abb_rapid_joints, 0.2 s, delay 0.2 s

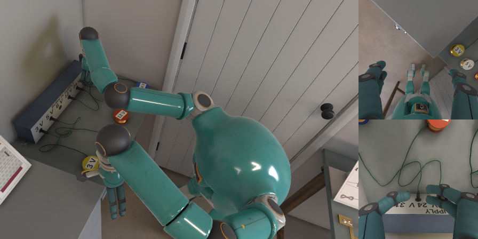R joints 132 33 97 83 78 96 37, 447 -582 116, 0 0 -100, 58 81 0, 27, tips 0 -23 129, 12 22 131, -12 21 130. L joints 155 45 -88 75 -57 101 -25, 507 19 273, 0 0 -100, 0 -100 0, 126, tips 0 75 145, 12 -74 147, -12 -74 147. Torso joints 316. Base. Camera 599 339 986, -40 -53 -75, -90 38 21
T_ROB_R: MoveAbsJ [131.9,33.2,97.0,83.3,78.3,95.9,36.6], vmax, fine, tool0;
T_ROB_R: g_MoveTo 27.4;
T_ROB_R: Set_thumb [0.0,-23.0,129.4];
T_ROB_R: Set_index [11.5,21.7,130.6];
T_ROB_R: Set_middle [-11.5,21.3,130.4];
T_ROB_L: MoveAbsJ [154.7,44.9,-87.5,74.8,-57.0,101.3,-25.3], vmax, fine, tool0;
T_ROB_L: g_MoveTo 126.1;
T_ROB_L: Set_thumb [0.0,75.1,145.4];
T_ROB_L: Set_index [11.5,-74.0,146.5];
T_ROB_L: Set_middle [-11.5,-74.1,146.5];
Set_torso [316.2];
Set_base [0.0,0.0,0.0];

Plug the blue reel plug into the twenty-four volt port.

T_ROB_R: MoveAbsJ [133.7,32.0,95.0,86.1,76.4,97.4,34.8], vmax, fine, tool0;
T_ROB_R: g_MoveTo 27.2;
T_ROB_R: Set_thumb [0.0,-22.9,129.4];
T_ROB_R: Set_index [11.5,21.6,130.6];
T_ROB_R: Set_middle [-11.5,21.2,130.5];
